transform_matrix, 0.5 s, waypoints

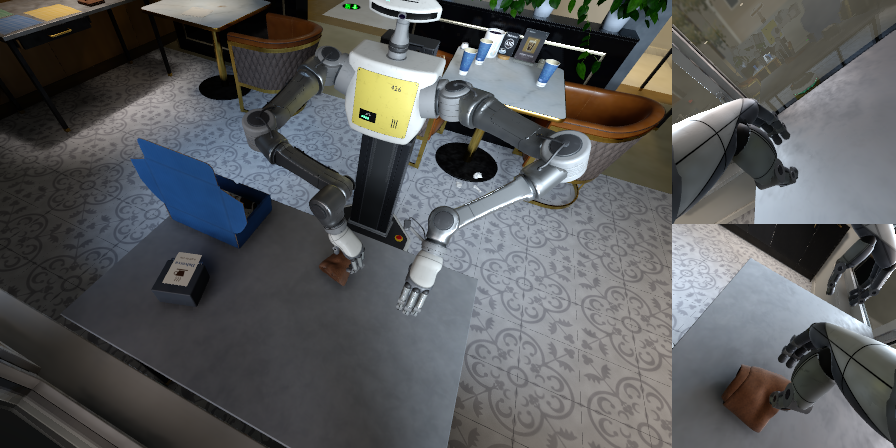R 612 100 106, -10 -19 -98, 19 96 -20, 48, tips 13 19 134, 25 83 136, 7 83 136, -11 84 132. L 700 314 163, 21 0 -98, -98 -1 -21, 45, tips 14 -20 134, 25 -81 135, 7 -82 135, -11 -82 131. Base. Camera 1178 273 947, -61 -23 -76, -42 90 6
right matrix: -0.976 0.192 -0.100 0.612 0.208 0.960 -0.188 0.100 0.060 -0.204 -0.977 0.106; gripper: 0.048; thumb: 0.013 0.019 0.134; index: 0.025 0.083 0.136; middle: 0.007 0.083 0.136; ring: -0.011 0.084 0.132
left matrix: 0.011 -0.978 0.206 0.700 -1.000 -0.011 0.001 0.314 0.001 -0.206 -0.979 0.163; gripper: 0.045; thumb: 0.014 -0.020 0.134; index: 0.025 -0.081 0.135; middle: 0.007 -0.082 0.135; ring: -0.011 -0.082 0.131
base: 0.000 0.000 0.000

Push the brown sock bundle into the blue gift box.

right matrix: -0.963 0.263 -0.052 0.602 0.259 0.963 0.070 0.072 0.069 0.054 -0.996 0.112; gripper: 0.088; thumb: 0.010 -0.002 0.134; index: 0.025 0.104 0.136; middle: 0.007 0.104 0.136; ring: -0.011 0.105 0.132
left matrix: 0.011 -0.978 0.206 0.700 -1.000 -0.011 0.002 0.314 0.000 -0.206 -0.978 0.163; gripper: 0.046; thumb: 0.013 -0.020 0.134
